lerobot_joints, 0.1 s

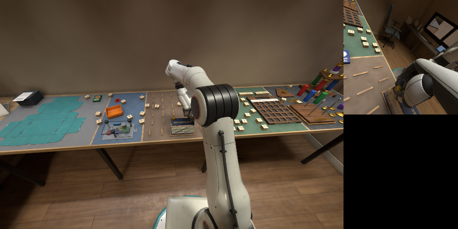R joints -15 34 73 -66 135 104, 589 60 878, 0 -1 -100, -75 -66 0, 13, tips 21 49 176, 34 84 178, 8 83 177, -14 61 79, -31 59 72. Torso joints 362. Base. Camera 24 160 1433, 72 2 -70, 3 -100 0
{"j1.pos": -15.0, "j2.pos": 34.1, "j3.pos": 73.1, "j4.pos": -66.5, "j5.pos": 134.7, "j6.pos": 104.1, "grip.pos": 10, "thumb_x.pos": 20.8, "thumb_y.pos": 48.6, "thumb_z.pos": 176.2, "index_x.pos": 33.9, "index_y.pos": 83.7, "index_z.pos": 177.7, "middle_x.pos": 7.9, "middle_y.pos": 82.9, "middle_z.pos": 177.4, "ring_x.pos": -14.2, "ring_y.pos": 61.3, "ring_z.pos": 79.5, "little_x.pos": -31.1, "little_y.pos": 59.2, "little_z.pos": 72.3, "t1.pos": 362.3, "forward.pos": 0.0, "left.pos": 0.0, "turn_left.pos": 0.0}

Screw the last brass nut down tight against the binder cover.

{"j1.pos": -15.0, "j2.pos": 33.9, "j3.pos": 73.4, "j4.pos": -66.3, "j5.pos": 134.3, "j6.pos": 103.8, "grip.pos": 10, "thumb_x.pos": 20.9, "thumb_y.pos": 47.5, "thumb_z.pos": 176.2, "index_x.pos": 34.0, "index_y.pos": 84.7, "index_z.pos": 177.7, "middle_x.pos": 7.9, "middle_y.pos": 83.9, "middle_z.pos": 177.4, "ring_x.pos": -14.7, "ring_y.pos": 61.4, "ring_z.pos": 79.2, "little_x.pos": -30.4, "little_y.pos": 58.7, "little_z.pos": 72.8, "t1.pos": 362.2, "forward.pos": 0.0, "left.pos": 0.0, "turn_left.pos": 0.0}
